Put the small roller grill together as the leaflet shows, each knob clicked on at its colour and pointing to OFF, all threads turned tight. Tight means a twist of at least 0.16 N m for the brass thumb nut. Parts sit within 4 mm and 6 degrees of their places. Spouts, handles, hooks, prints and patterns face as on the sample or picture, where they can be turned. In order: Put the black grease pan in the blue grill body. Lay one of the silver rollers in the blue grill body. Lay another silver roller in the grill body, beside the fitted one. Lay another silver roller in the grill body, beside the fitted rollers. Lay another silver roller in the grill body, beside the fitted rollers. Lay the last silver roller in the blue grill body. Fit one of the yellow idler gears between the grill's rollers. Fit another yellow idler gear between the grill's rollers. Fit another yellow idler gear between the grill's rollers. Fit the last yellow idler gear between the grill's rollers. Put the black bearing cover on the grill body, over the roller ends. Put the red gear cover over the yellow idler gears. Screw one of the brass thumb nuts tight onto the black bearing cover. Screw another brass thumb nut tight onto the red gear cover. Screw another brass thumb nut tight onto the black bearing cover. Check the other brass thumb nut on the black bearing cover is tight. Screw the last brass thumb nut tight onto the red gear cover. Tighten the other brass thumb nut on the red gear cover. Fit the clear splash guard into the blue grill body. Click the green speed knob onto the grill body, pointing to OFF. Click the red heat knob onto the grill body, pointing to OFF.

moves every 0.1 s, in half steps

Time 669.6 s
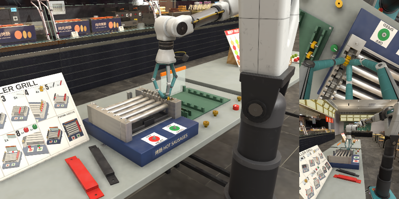C522 R513602511498600499427498431008t500481699i506503699m495503699e600506536

Rt500499500i502501500m497501500
Rt500498500i503501500m497501500
Rt500493500i511506500m489506500
Rt500495500i513507500m487508500
Rt500498500i509505500m491505500
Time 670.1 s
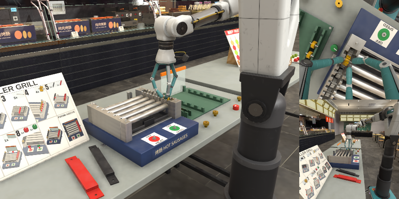C522 R513602511498600499427498431026t500476699i515509699m485509699e600506535

Ri503502501
hold
hold
R502498498t500499501i499500500
R502496500
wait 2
R502498498
Rt500497501
hold
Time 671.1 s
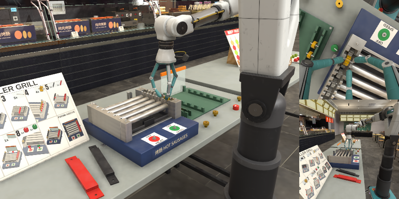C522 R514602511498600499427498431031t500477700i518511700m481511699e600506536

hold
R502478498t500502500i499499500m501499501
R504458503t500505499i495497499m503498500
R511448520t500510497i490494497m509495498
R525456540t500502500i501500500m501500500
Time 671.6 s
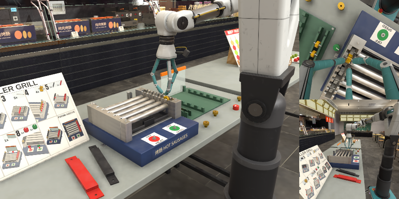C522 R515597513498600499427498431017t500484698i512507698m487507698e602504536

R541482570500498498500i504502501
R553510596
R562544609500496498500
R562572609
R554600592502496498500e531514492
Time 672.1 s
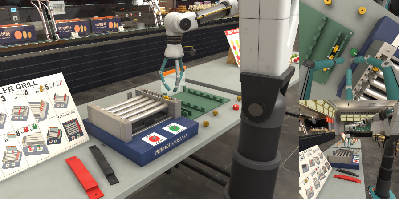C522 R525602531499600498429498430026t500481700i517510700m484510699e612503535

R541618570e505526495
R526616546
R515606524
R509582509
R504562501
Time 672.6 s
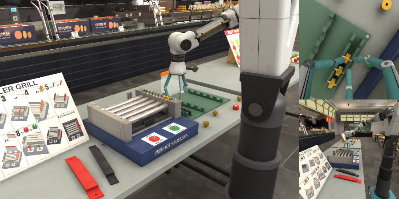C522 R529623539500600499429499429026t500481700i517510700m483510699e611508534

R502538498
R501518496502500500500
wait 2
Rm499500500
Ri500501500
Rt500504499i498499500m502499500
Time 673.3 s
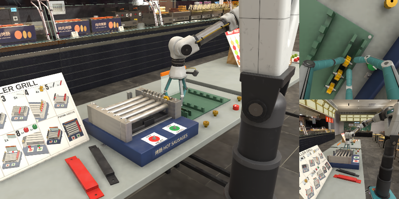C522 R529626539500600500429500429026t500480700i517509699m483509699e610510534

Rt500506499i496498500m504498500
hold
Rt500499500i496498500m504498500
Ri496498500m504498500
Ri496498500m504498500
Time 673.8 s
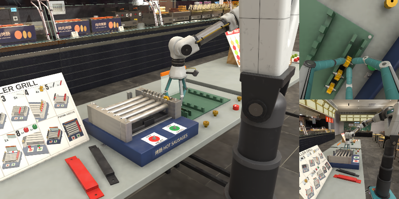C522 R529626539500600500429500429017t500482699i512507699m488507699e610510534

Ri496498500m504498500
Ri496498500m504498500
Ri496498500m503498500
Ri496498500m504498500
Ri496498500m504498500
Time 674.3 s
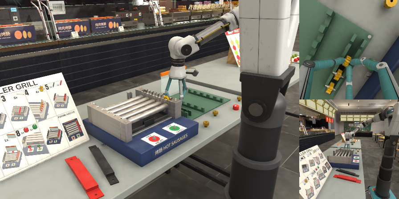C522 R529626539500600500429500429010t500481699i507504699m493504699e610510534

Ri500500501m504498500
Ri501501500m504497500
Rt500504499i495497498m504497498
R502500498t500509497i490494495m509494495
Rt500512496i485492493m513492493
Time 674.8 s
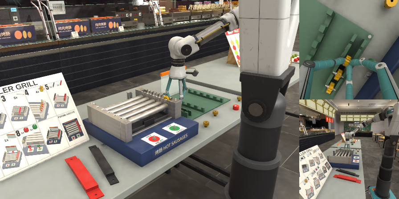C522 R529627539500600500429500429006t500483699i505503699m496503699e610510534

Ri487492494
Rt500510497
hold
hold
R500480498
R499458496
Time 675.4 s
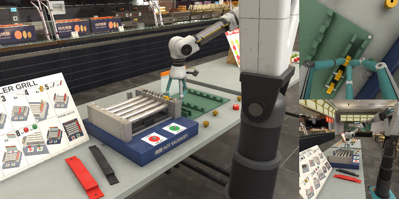C522 R529626539500600500429500429005t500483699i505503698m496503699e610510534

R495424493
R488398484
R470378468e505460507
R449368445e483462510
R426376423e454470512
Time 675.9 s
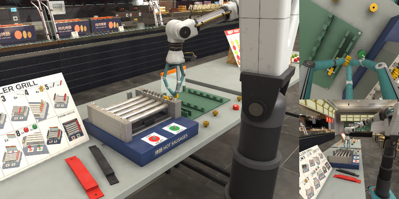C522 R524606535499600500429500429005t500483699i505503698m496503699e612504535

R410390407
R408418405
R417448414
R438484435
R462512456
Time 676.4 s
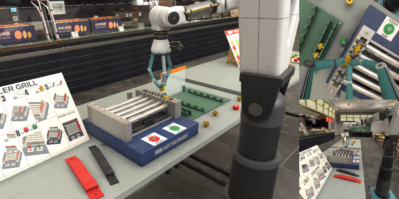C522 R508594519500600500429500429005t500483699i505503698m496503699e598503536

R481520475
hold
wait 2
R500500498
hold
R500500498
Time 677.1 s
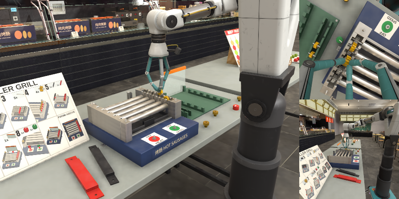C522 R507596517500600500429500429005t500483699i505503698m496503699e594505536

R500508498500502500500
R500520498
R500528498
R500532498
R500522498
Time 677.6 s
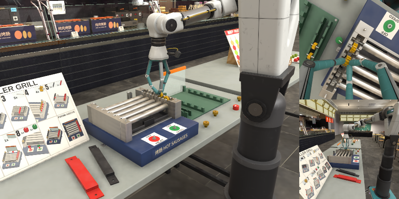C522 R507600517500600500429500430005t500483699i505503698m496503699e594506536

R501512496
hold
hold
hold
Rt500507498i491495496m509494496
